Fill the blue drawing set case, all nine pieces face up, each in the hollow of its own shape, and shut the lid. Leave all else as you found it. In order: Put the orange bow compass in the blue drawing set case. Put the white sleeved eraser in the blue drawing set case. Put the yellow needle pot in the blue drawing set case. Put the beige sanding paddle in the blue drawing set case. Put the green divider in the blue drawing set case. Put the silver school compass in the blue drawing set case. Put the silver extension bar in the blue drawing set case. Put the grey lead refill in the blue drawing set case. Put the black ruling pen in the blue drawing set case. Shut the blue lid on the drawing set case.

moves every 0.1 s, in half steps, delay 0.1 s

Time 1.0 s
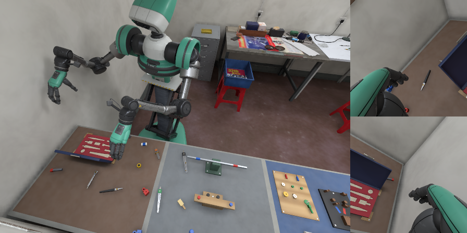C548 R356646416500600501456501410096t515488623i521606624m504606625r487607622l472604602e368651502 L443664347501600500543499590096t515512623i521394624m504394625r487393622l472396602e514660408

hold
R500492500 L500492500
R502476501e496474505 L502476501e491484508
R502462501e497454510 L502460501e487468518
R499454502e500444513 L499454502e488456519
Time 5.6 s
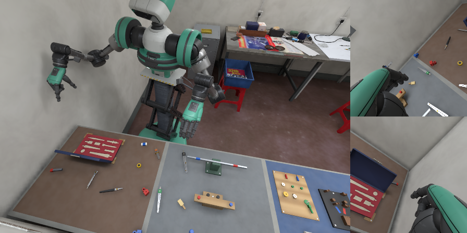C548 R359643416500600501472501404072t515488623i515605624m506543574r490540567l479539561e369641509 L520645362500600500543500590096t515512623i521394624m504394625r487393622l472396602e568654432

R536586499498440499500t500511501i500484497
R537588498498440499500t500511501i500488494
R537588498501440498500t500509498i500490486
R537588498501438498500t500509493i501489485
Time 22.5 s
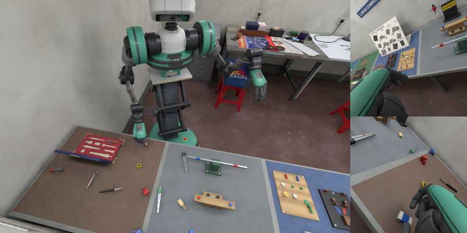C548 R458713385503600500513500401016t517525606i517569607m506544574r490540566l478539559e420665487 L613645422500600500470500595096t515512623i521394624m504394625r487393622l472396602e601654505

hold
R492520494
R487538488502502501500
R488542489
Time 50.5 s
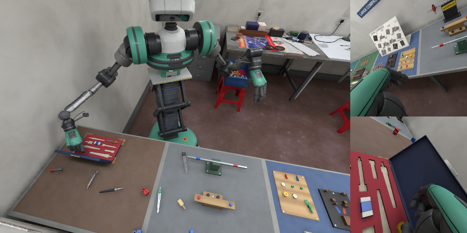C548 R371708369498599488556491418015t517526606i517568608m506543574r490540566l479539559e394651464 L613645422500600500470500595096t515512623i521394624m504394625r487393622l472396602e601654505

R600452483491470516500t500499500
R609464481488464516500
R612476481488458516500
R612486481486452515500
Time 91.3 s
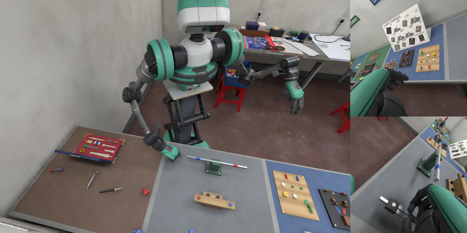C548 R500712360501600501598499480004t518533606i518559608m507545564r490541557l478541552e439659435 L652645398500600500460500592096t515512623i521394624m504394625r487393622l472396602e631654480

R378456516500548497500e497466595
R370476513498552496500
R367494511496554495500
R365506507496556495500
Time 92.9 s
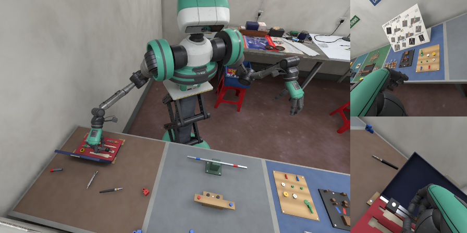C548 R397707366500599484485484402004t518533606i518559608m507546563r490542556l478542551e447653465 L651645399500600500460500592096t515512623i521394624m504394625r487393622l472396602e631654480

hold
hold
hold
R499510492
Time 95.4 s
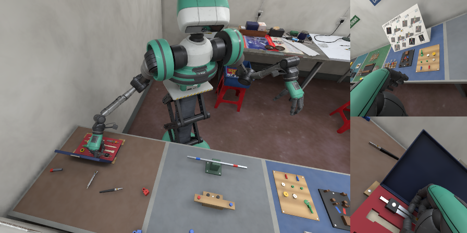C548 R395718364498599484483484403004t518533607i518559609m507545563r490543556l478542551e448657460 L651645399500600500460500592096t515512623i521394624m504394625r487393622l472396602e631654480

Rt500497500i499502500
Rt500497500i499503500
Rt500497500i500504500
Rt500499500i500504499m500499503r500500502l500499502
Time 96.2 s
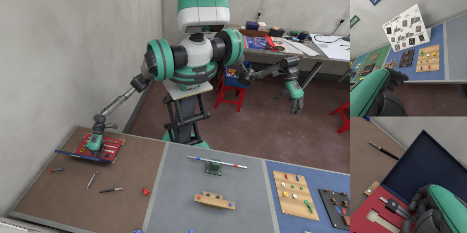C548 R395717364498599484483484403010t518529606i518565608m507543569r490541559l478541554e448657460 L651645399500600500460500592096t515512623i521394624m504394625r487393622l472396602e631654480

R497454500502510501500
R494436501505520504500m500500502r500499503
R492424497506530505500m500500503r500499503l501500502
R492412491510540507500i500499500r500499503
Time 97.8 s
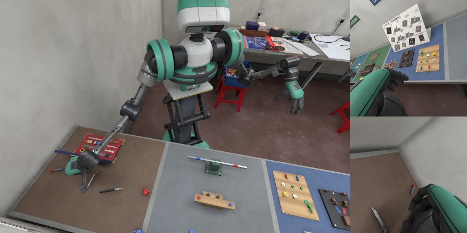C548 R395690324497596527400499493010t518529606i518564608m507543574r490540566l478539560e446656396 L651645398500600500460500592096t515512623i521394624m504394625r487393622l472396602e631654480

R504610528502538497500
R505594534501526498500
R502566524500514500500
R503536512
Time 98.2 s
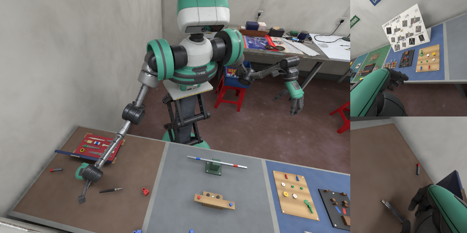C548 R396711329505596529402500519010t518529606i518564608m507543574r490540566l478539560e451654389 L651645399500600500460500592096t515512623i521394624m504394625r487393622l472396602e631654480

R502512504
hold
R500500500
R500502500
R492516504500502500500
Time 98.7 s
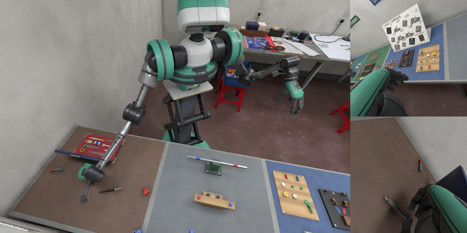C548 R396714330505596529402500519010t518529606i518564608m507543574r490540566l478539560e452654389 L651645399500600500460500592096t515512623i521394624m504394625r487393622l472396602e631654480

R485530506500504500500
R488536506
R494534501
R500522500
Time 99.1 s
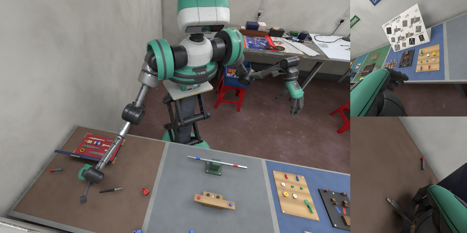C548 R394719331506596529402500521010t518529606i518564608m507543574r490540566l478539560e451653387 L651645399500600500460500592096t515512623i521394624m504394625r487393622l472396602e631654480

R501508498
Ri500501501
Rt500500501
hold
R502500501i499501502
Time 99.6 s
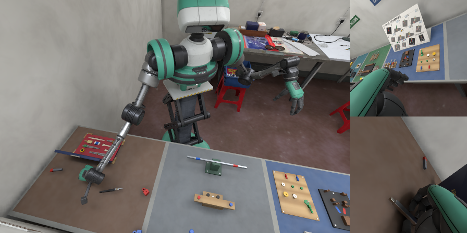C548 R394721331505596529402499521009t517530606i518564607m507543574r490540566l478539560e451652386 L652645399500600500460500592096t515512623i521394624m504394625r487393622l472396602e631654480

R502494501t500502501i499499502
Rt500505500i500496501
R500496500i501495500
Ri501494499
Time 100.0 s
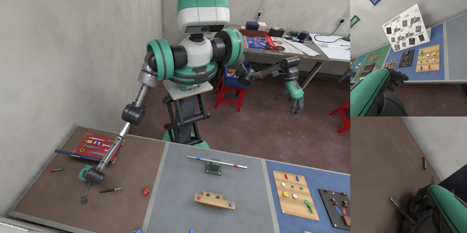C548 R394721330506596529402500521007t517532607i518563609m507543574r490540566l478539560e451653387 L651645398500600500460500592096t515512623i521394624m504394625r487393622l472396602e631654480

Ri501494500
Rt500501500i500495500
Rt500502500i500495500
Rt500498500i500499499
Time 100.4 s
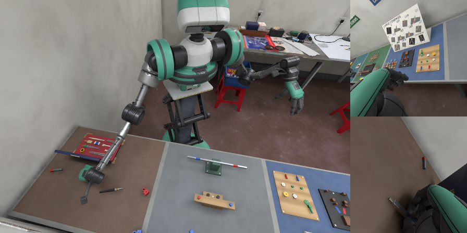C548 R394720331506596529402500521000t517535607i519556609m507543574r490540566l478539560e451653387 L651645399500600500460500592096t515512623i521394624m504394625r487393622l472396602e631654480

Rt501503498i501496497m500500499r500500499l501500499
Rt501508495i502492494m500500497r500500497l501500497
Rt501512493i502489493
Rm500500497r500500497
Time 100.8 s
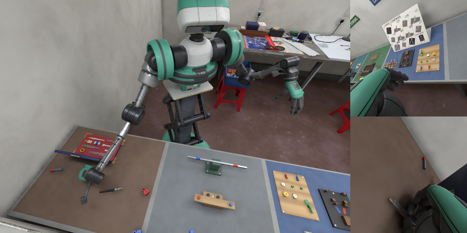C548 R394720331506596529402500521000t518535606i519555607m507543573r490540565l479539559e451653387 L651645399500600500460500592096t515512623i521394624m504394625r487393622l472396602e631654480

Rt501511494i501488493m500500497r500500497l501500498
Rm500500497l501500498
Rm500500497r500500497l500500498
R500498500t502511494m500500497r500500497l500500498
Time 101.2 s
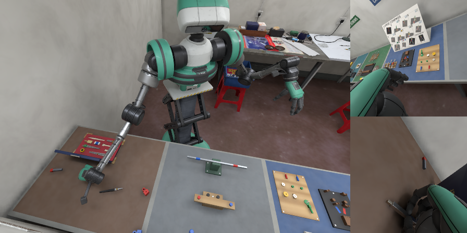C548 R394720331506596529402500521000t517536606i521554608m507543569r490540561l479539556e451653387 L651645399500600500460500592096t515512623i521394624m504394625r487393622l472396602e631654480

R501478496
R501452488500496500500m500500497r500501498l500501498
R505422476500486500500
R508400466500478500500
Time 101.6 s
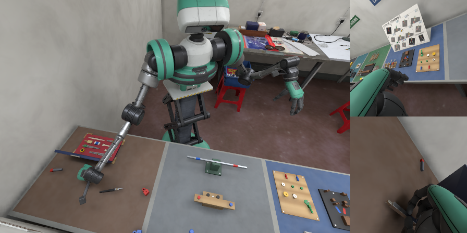C548 R394715329505596529402500520000t517536606i520554608m507544565r491540558l479540553e451653388 L651645398500600500460500592096t515512623i521394624m504394625r487393622l472396602e631654480

R511384466501470498500t503511494m500501498r499501498l500501498
R512378474501462498500e476500519
R513388502500456500500e468512546
R512402537500450500500m500501500r500502499l500501500
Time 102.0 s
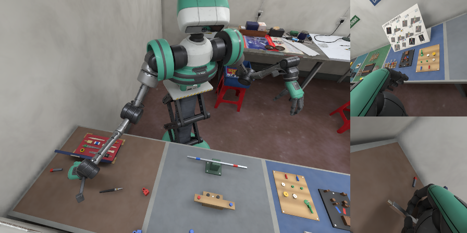C548 R396692323499596529400500498000t517536606i520554608m507544563r490541556l478541551e448653390 L651645398500600500460500592096t515512623i521394624m504394625r487393622l472396602e631654480

R510426577501446498500
R507450608501444498500
R504476625501444498500
R502500631500444500500
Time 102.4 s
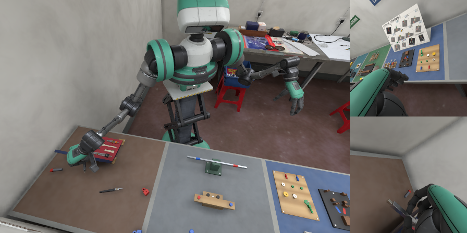C548 R398675336488596527408500460000t518536606i520554608m507545563r490543556l478542551e442660412 L651645398500600500460500592096t515512623i521394624m504394625r487393622l472396602e631654480

R500530627500444500500
R501556618500444500500
R505580601500446500500
R507596585500448500500
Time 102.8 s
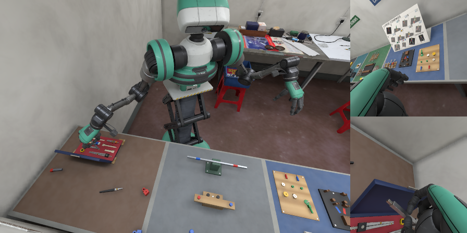C548 R398681362478596519433499425000t518536606i520554608m507545563r490543556l478542551e449663448 L651645399500600500460500592096t515512623i521394624m504394625r487393622l472396602e631654480

R507606568500452500500
R506606555500460500500e510448580
R507588538498472499500e486450555
R505564524498482499500e484468528
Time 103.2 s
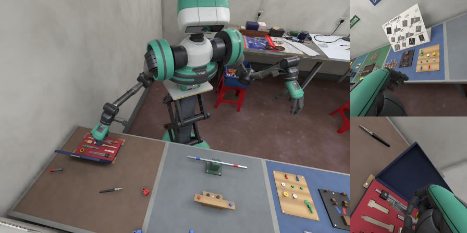C548 R400702377472595510464499407000t518536606i520554608m507545563r490543556l478542551e457654471 L652645399500600500460500592096t515512623i521394624m504394625r487393622l472396602e631654480

R503536510
hold
hold
hold
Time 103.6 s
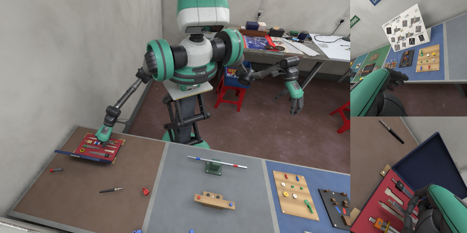C548 R400711380472596507471499404000t518536606i520554608m507545563r490543556l478542551e456650475 L651645399500600500460500592096t515512623i521394624m504394625r487393622l472396602e631655480

R501512496501494498500
R500522493503490500500
R499526494
R500522497
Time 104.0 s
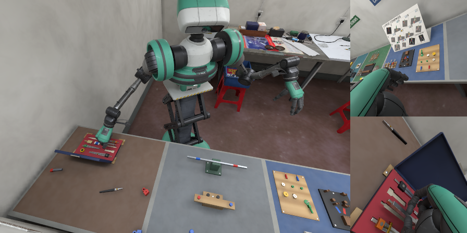C548 R400713380472596507475500403000t518536606i520554608m507545563r490543556l478542551e454650474 L651645399500600500460500592096t515512623i521394624m504394625r487393622l472396602e631655480

R501512498
hold
hold
hold
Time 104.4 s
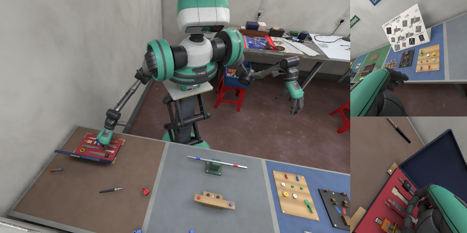C548 R400716379472596507475500403000t518536606i520554608m507545563r490543556l478542551e454650473 L651645399500600500460500592096t515512623i521394624m504394625r487393622l472396602e631655480

R502500501
Rt503511494i501488492
R503502500
R503504500
R500504500
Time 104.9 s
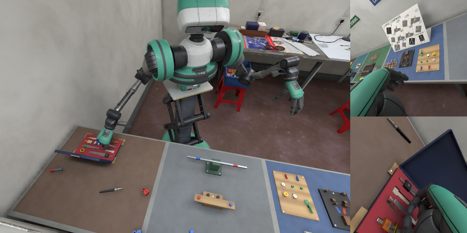C548 R401717379472596507475500403000t519535606i519554608m507545563r490543556l478542551e454651473 L651645399500600500460500592096t515512623i521394624m504394625r487393622l472396602e631655480

R500504500
R500502500
hold
hold
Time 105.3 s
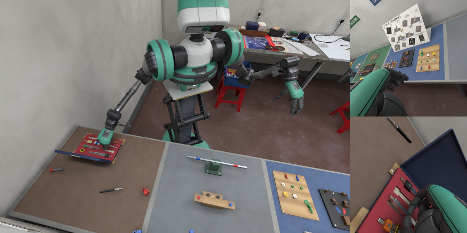C548 R401717379472596507475500403000t519535606i519554608m507545563r490543556l478542551e454651473 L651645399500600500460500592096t515512623i521394624m504394625r487393622l472396602e631655480

R499500502500488500500
R498500503500476500500
R498500503500482500500
hold
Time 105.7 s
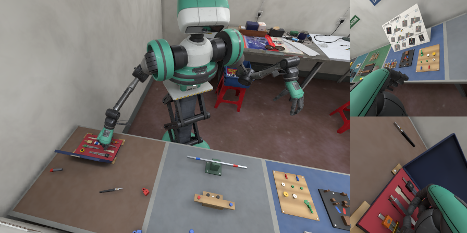C548 R401717379471596505485500401000t520535606i519554608m507545563r490543556l478542551e450647475 L651645399500600500460500592096t515512623i521394624m504394625r487393622l472396602e631655480

R500502500500498500500
hold
hold
hold
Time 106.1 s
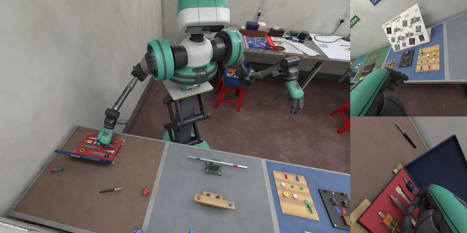C548 R401717379471596504487500401000t520535606i519554608m507545563r490543556l478542551e449646475 L652645399500600500460500592096t515512623i521394624m504394625r487393622l472396602e631655480

Rt501509496i502491495
Rt500503499i501497499
Rt500499500i499500500
Rt500498500i499501500
Rt500497500i499502500
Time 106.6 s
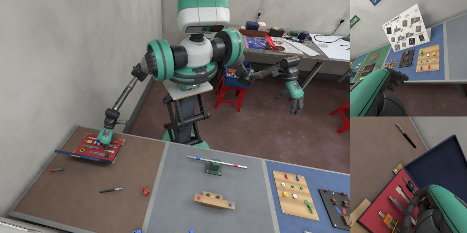C548 R401717379471596504487500401000t519535606i519554608m507545563r490543556l478542551e449645475 L652645399500600500460500592096t515512623i521394624m504394625r487393622l472396602e631655480

Rt501497501i500503500
Rt500496500i499504499
Rt499499500i499505500m500499503r500498502l500499502
Rm500499504r500498504l501498502
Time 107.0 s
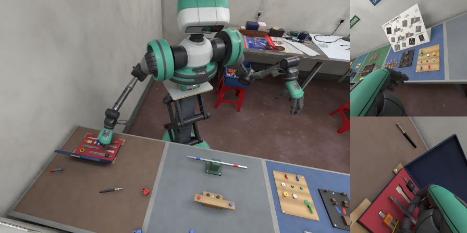C548 R400718379471596504487500401005t520532606i518558608m507545563r490543556l478542551e449646475 L651645399500600500460500592096t515512623i521394624m504394625r487393622l472396602e631655480

Rr500498502
Rt499501500i500501500m500499504r500498503l501499504
Rm500499505r500498503
Rm499500506r500500506
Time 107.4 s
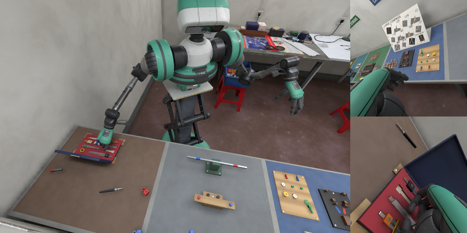C548 R400718379471596504487500401006t518532606i518561608m507544567r490541559l479540554e449646475 L651645399500600500460500592096t515512623i521394624m504394625r487393622l472396602e631655480

Rl500500502
Rm500500502l500500502
Rm500500502r500500502
R500498500l500500501
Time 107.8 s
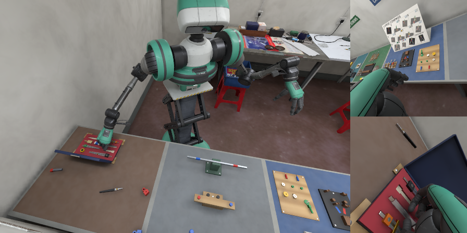C548 R400718379471596504487500401005t518532606i518562608m506543573r490540565l478540558e449646475 L651645399500600500460500592096t515512623i521394624m504394625r487393622l472396602e631655480

R500496497l500500501
R499496494
R498498489l500499501
hold
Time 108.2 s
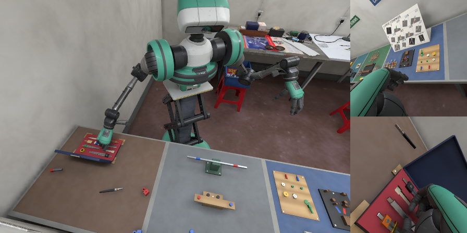C548 R400717379471596504487500401005t518532606i518562608m506543574r490540566l478540559e448646475 L651645399500600500460500592096t515512623i521394624m504394625r487393622l472396602e631655480

R500500500l501499501
R502500511
R503500522
R502500517
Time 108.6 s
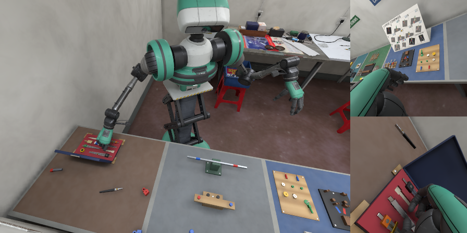C548 R401717379471596504487500401006t518532606i518562608m506543574r490540566l479539560e448646475 L651645398500600500460500592096t515512623i521394624m504394625r487393622l472396602e631655480

hold
R499500494
R498500489
R497500490
